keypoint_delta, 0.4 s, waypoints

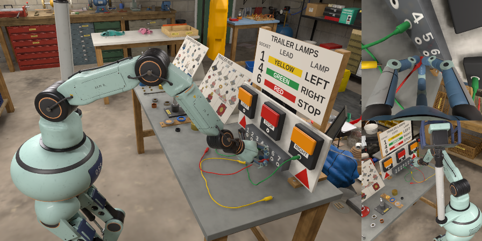R 344 667 846, 80 55 26, 53 -42 -74, 8, tips 0 -13 147, 7 4 145, -13 7 147. Base. Camera 1545, 0 50 87, 100 -1 0

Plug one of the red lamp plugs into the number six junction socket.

R509498502503500494494506506t500504498i499499500m504494498 B500500500
